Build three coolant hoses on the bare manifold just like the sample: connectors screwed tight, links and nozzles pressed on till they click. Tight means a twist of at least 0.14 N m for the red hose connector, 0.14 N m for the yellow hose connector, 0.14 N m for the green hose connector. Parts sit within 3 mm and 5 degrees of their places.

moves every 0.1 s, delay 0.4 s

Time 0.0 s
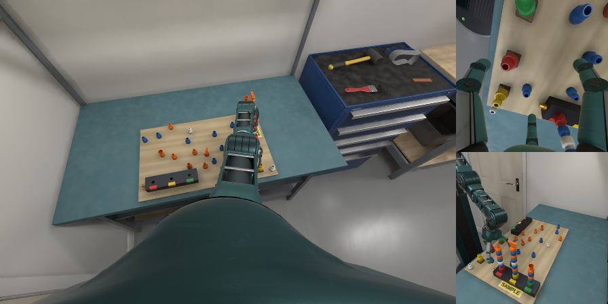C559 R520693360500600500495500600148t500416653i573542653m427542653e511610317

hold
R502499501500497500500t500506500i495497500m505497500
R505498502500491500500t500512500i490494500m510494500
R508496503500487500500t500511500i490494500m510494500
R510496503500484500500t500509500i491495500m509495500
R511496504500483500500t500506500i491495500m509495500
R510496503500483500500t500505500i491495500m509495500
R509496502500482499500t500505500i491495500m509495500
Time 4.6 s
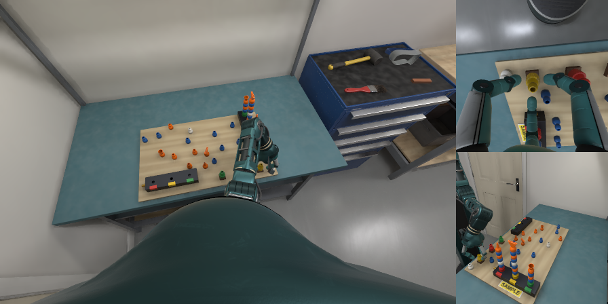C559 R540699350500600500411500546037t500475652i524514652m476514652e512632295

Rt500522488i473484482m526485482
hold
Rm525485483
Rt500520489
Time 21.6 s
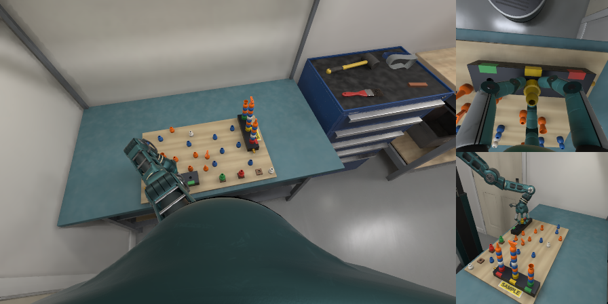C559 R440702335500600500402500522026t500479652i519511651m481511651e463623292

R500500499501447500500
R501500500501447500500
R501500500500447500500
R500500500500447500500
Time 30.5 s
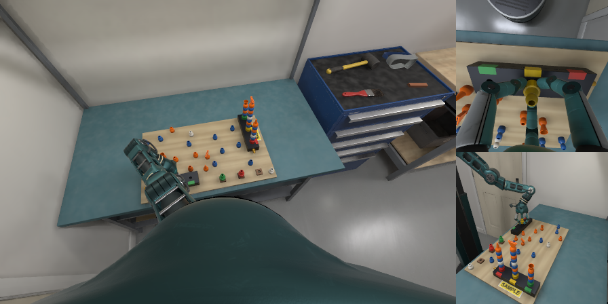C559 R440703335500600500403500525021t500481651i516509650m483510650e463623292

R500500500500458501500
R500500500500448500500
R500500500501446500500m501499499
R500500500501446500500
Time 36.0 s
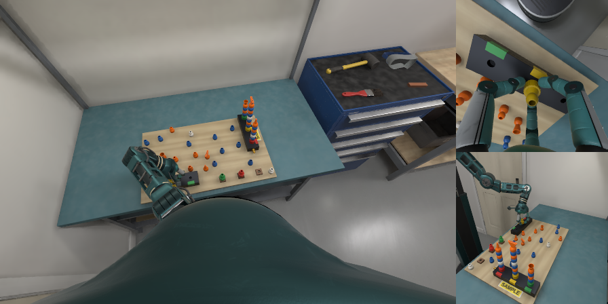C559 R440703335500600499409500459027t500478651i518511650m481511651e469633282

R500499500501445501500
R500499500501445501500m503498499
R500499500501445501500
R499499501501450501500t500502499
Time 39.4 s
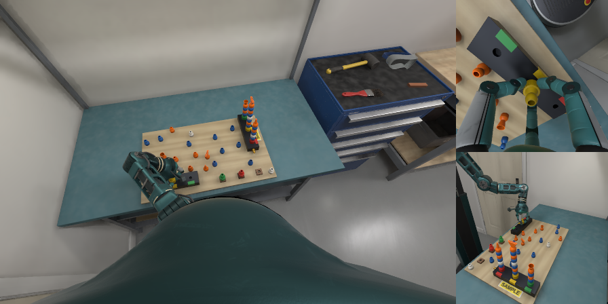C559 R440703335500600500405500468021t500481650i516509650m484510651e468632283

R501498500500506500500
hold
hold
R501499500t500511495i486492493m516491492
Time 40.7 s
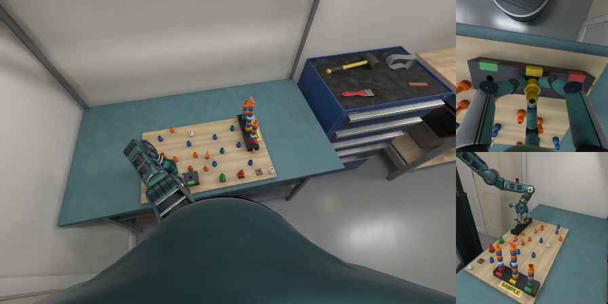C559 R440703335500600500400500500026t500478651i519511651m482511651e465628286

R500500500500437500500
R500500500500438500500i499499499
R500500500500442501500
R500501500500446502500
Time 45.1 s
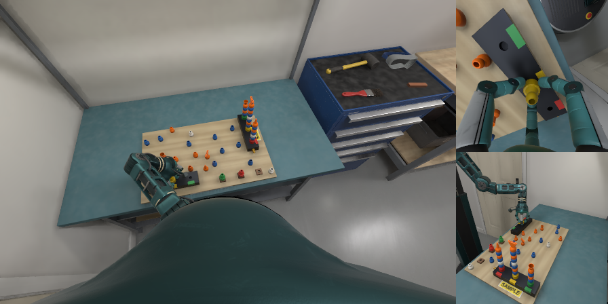C559 R440703336500600499439499421027t500478650i519511651m481511651e474638275

R500500501501456501500
R500500501501476501500t500502499
hold
hold
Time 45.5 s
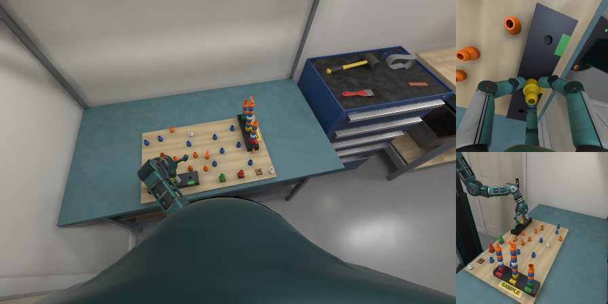C559 R440703335501600499520499402027t500478651i518511651m481511651e485643268

hold
Rm501499499
hold
R500501499t500501500
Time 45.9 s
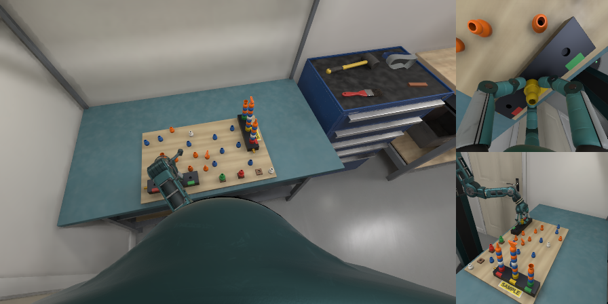C559 R440703336500600500540500408026t500479650i519511651m481511651e487644267

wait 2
R500501499499501500500t500497502i502501501m499501501
Rt500505499i492495497m508495497
R500500500500502500500t500513495i482490491m518490491
R500500500500505500500t500512495i485491492m515491492
R500500500500522500500t500514493i482490490m517490490
R500500500500540500500t500518491i477487486m522487486
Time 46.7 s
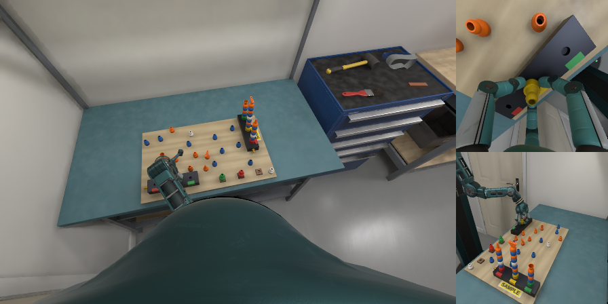C559 R440703335500600500539500408026t500478651i518511651m482510651e487644267

R500500500500552499500t500519489i476486484m524486484
R500499500500557499500t500522488i473484481m527484481
R500499500500558500500t500524485i470483477m530483477
R501499500500558500500t500526485i469482476m531482476
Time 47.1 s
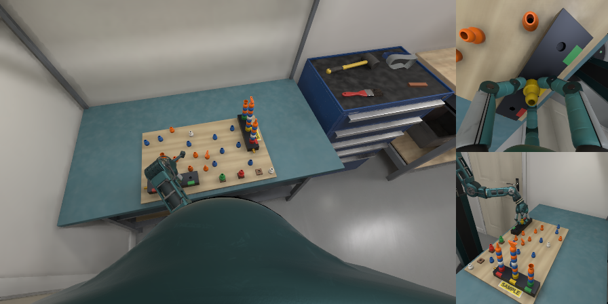C559 R440703335500600499511499401022t500480651i517510650m484509650e484643268

R501499500500558500500t500525485
R500499500500558499500
R500499500500558499500
R500499500499557500500
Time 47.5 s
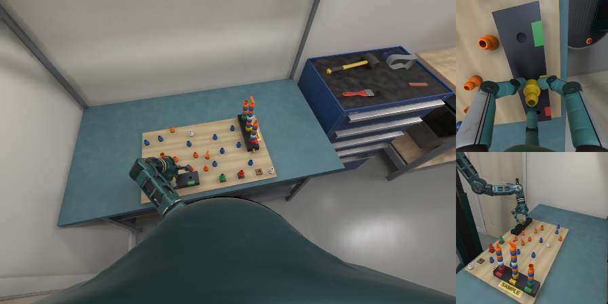C559 R440703335499600500436499424021t500481650i516509650m484509650e475638275

R501498500499546500500
R501498499499532499500
R501498499500517499500
R501499499500508500500
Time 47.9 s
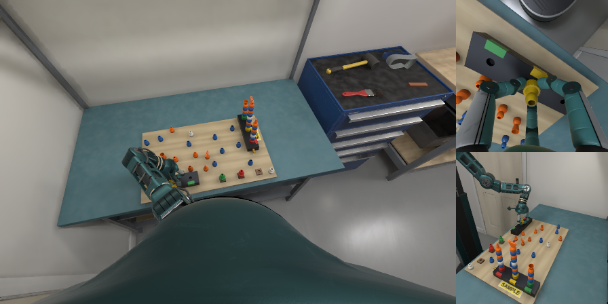C559 R439703335499600500400499494021t500480650i516509650m485509650e465627287

hold
hold
R501499499500500500500
hold
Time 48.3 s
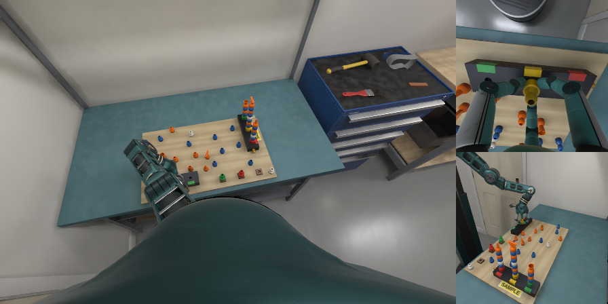C559 R440703335500600500403501522021t500480650i516509650m485509650e463622292

hold
hold
Rt500519490i477486485m523487485
Rt500506498i493496497m507496497
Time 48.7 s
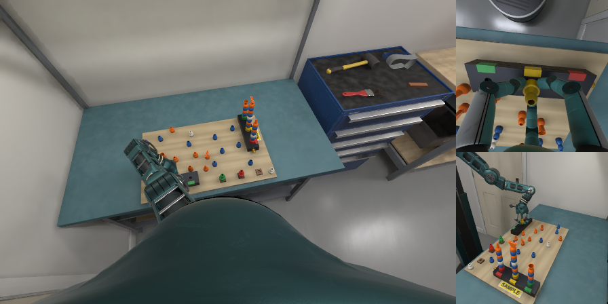C559 R440703335500600500402500521021t500480650i516509650m485509650e463623292

Rt500499500i501500500m499500500
Rt500499500
Rt500498500i501501500m499500500
Rt500498500i502501500m499500500
Rt500493500i507504500m494503500
Rt500491501i510506501m489506501
Rt500492501m489506501
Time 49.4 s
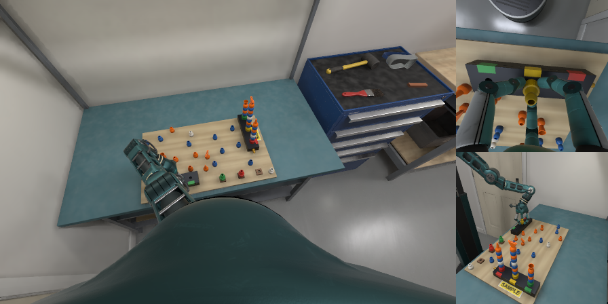C559 R440703335500600500403500522026t500478651i518510651m482511651e463623293

Rt500495501i506503501m494504501
Rt500497501m496502501
hold
Rm499500500
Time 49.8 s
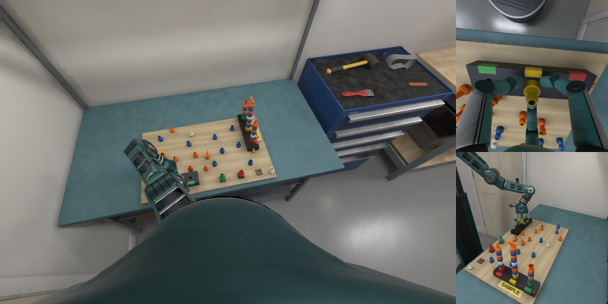C559 R440703335500600500403500523042t500470652i525514651m475514652e463623292

R500499500500501500500t500499500i501501501
R501498500500500500500
R501497500500494500500t500499500
R501497500500486500500
R500495500500480500500
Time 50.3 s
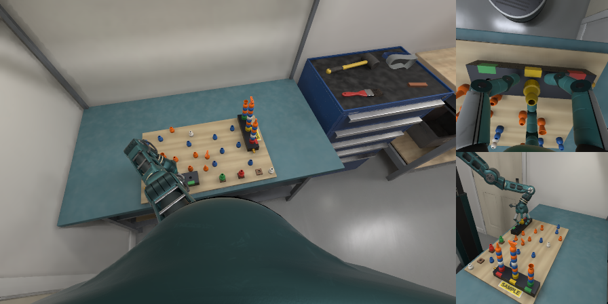C559 R440703335500600500403500523051t500466652i529517652m470517652e463623293

R499491500500477500500
R498479501501473501500
R499470502502470501500
R505470501502474501500
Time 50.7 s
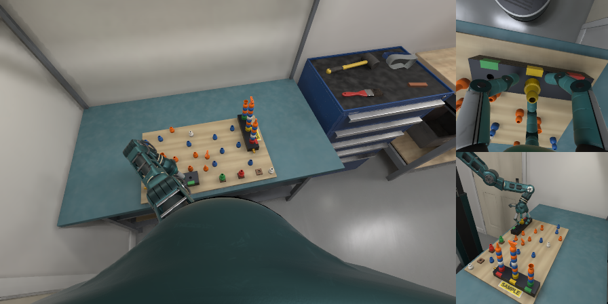C559 R440701335500600500400500507052t500466652i530517653m470517652e464626289

R513477499501479500500
R526482496499480499500
R537487494498478499500
R544493498499478499500
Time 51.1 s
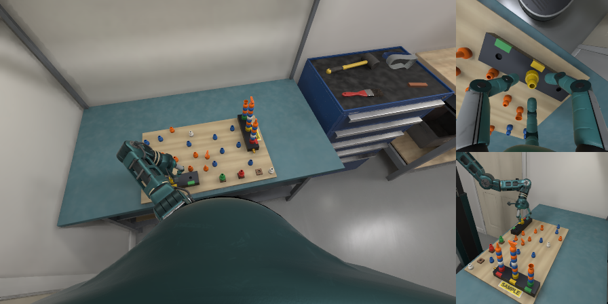C559 R440691336499600501405499468052t500466652i530517653m470517652e469633282

R546499503500480499500
R547505509500482499500
R547509512500484500500
R547511513500486500500
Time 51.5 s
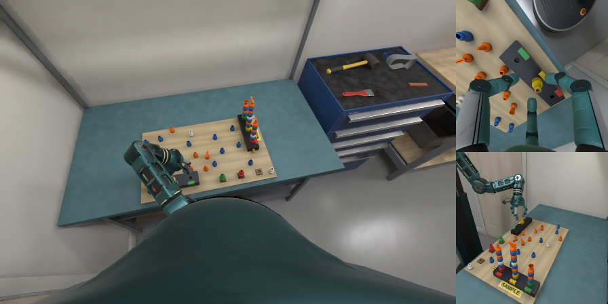C559 R453685335499600500419499442052t500466652i530517653m470517652e480640274

R547511511501486500500
R547509508501486500500
R545506504501487500500
R539505501500488499500
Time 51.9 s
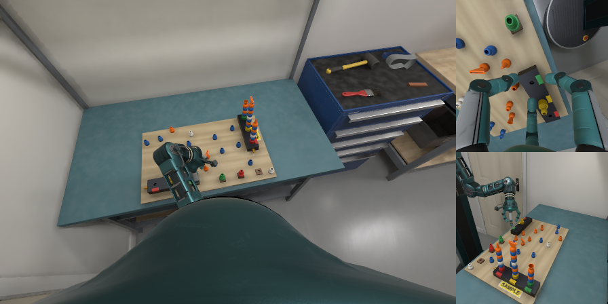C559 R473688339500600499435499424052t500466652i530517653m470517652e491644269

R531505500500490499500
R518507500
R507509500501498500500
R501509500
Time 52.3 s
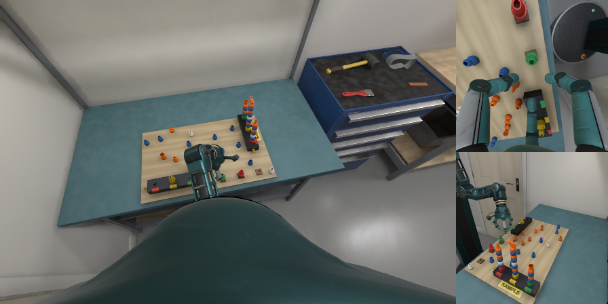C559 R491691341500600499450499413052t500466652i530517653m470517652e498646263

R500507500
R500504499
hold
hold
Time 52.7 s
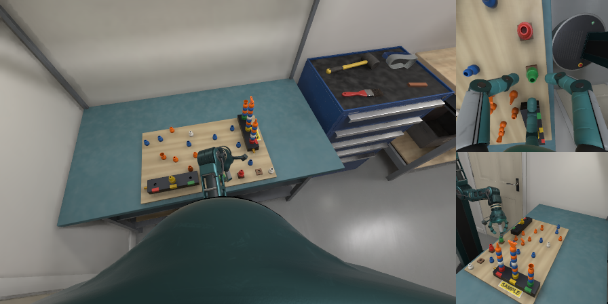C559 R496695341500600500455500411052t500466652i530517653m470517652e499646261

hold
hold
hold
R499500501
hold
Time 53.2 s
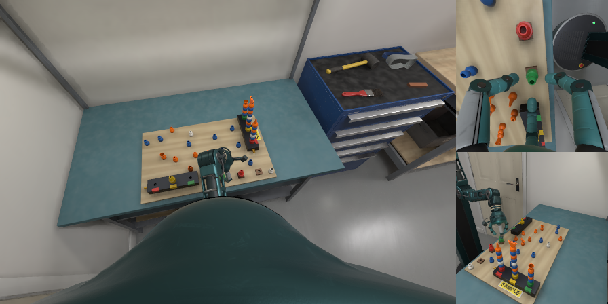C559 R496696341500600500455500411052t500466652i530517653m470517652e499646261

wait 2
R501520500t500503500i496498500m503498500
R501538500t500509500i492495500m508496500
R501536498t500512500i489494500m510494500
R501519499t500512500i489493500m510494500
R500506500t500510500i493496500m510494500
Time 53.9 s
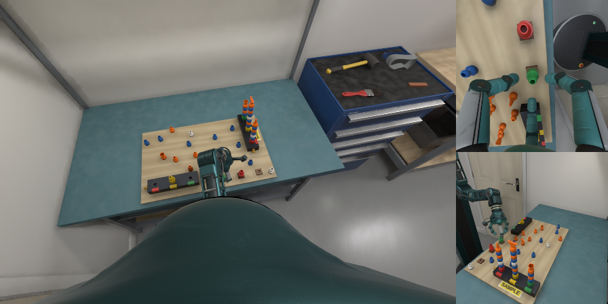C559 R495696341500600500455500411052t500466652i530517653m470517652e499646261

Rt500508497i489494495m510494496
Rt500519490i475486484m524486485
Rt500524486i469482477m530483478
R500500500t500519490i476486484m523487485
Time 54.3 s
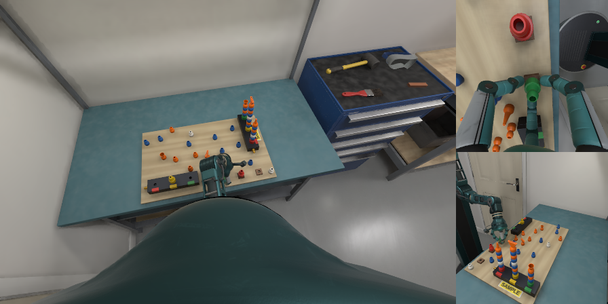C559 R496708341500600500455500411027t500479653i519511653m480511653e499646260

Rt500519490i475485484m524486484
Ri474485483m525486483
R500499500t500520489
R500492500
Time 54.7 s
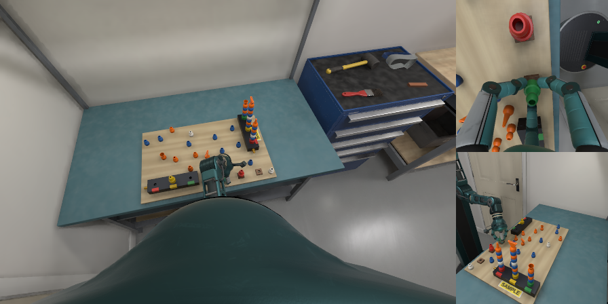C559 R496708341500600500455500411022t500482652i516509652m483510652e499646261

R499486500
R494484500500496500500m526485483
R485486501500491500500
R470484501499482500500
R455482502499474500500
R445484500500468500500
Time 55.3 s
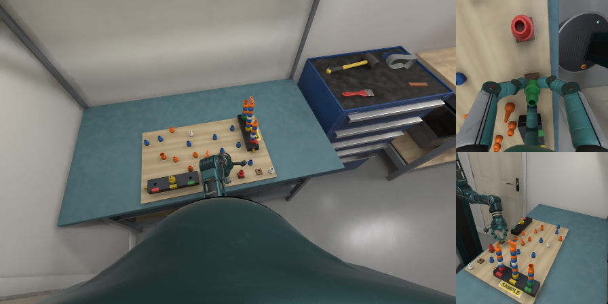C559 R496704341500600500455500411021t500482652i516509652m483510652e499646260

R442487498500467500500t500523487i470483479m529483479
R447488496500470501500t500526484i467481475m532482475
R456488495500474501500t500528482i465479471m535480471
R472493496500483501500
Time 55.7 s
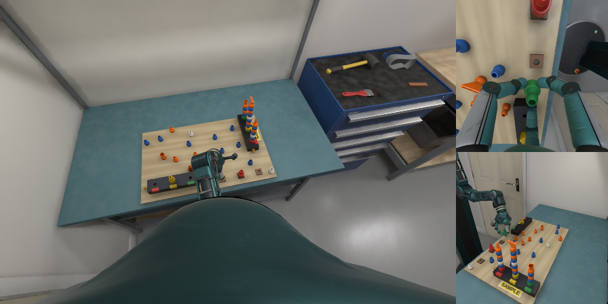C559 R481698342500600500483500402021t500482652i516509652m483510652e497646262

R486499498500492501500t500528482
R496504499t500526484i467480474m533481474
R499506500500499501500t500520489i473484481m527485481
Ri474484482m526485482
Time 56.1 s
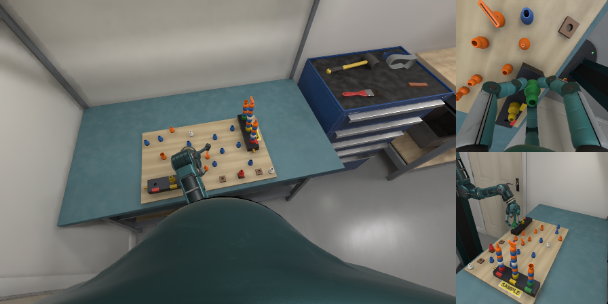C559 R461693340501600500523500403021t500482651i516509652m483510652e493645264

hold
hold
hold
hold
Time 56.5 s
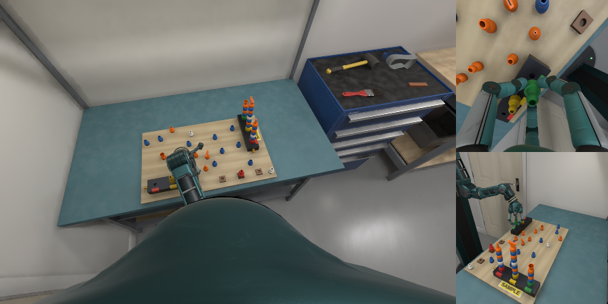C559 R459694340500600500527500404021t500482651i516509652m483510652e493645264

R501508500
R501515501
R500516500
R500511500
R500508500
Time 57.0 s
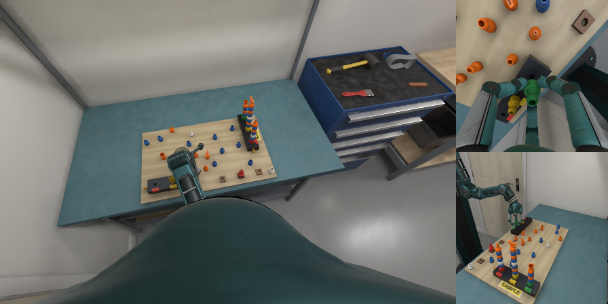C559 R459696340500600500527500404021t500482651i516509652m483510652e493645264

R500506500
R500504500
R500503500500504500500
R500501500500521500500t500522488i472484481m529484480
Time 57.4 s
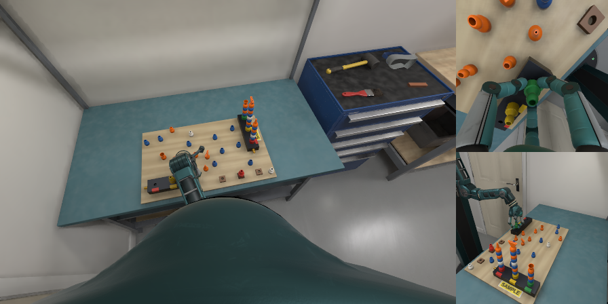C559 R459701340500600500527500404021t500482651i516509652m483510652e494645264

R501502499499540500500t500526484i467481475m533481474
R501502499499551500500t500529482i464479471m536480470
R500502499500555499500
R500501499500556499500
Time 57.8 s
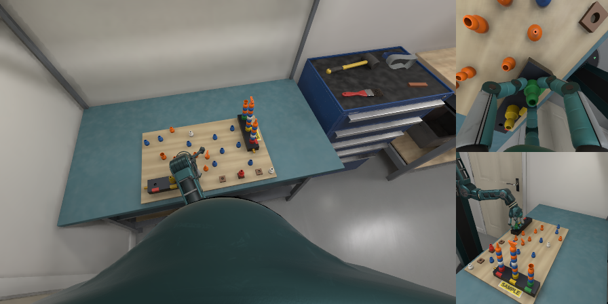C559 R459702340500600500516500401021t500482651i516509652m483510652e493645264

R500501499500556499500
R500501499499555499500
R500501499499556499500
R499501499499556500500
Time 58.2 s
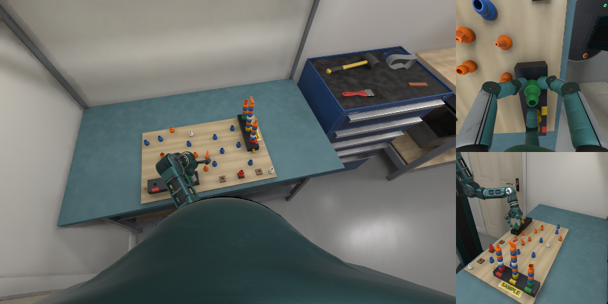C559 R459702340499600500444500417021t500482651i516509652m483510651e487643270

R500501499499553500500
R500499499499536500500
R500497500
R500496500
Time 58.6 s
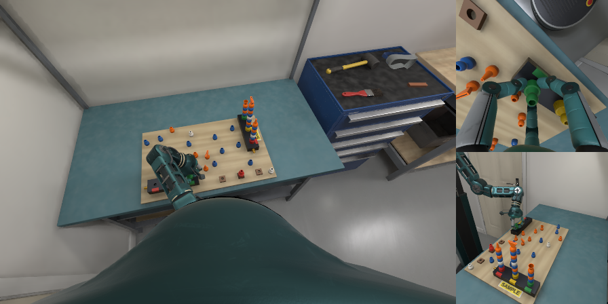C559 R459702339500600500402500481021t500482651i516509651m483510651e479637281

R500496500500500500500
hold
hold
R500498500500499500500t500517492i478487487m522488487
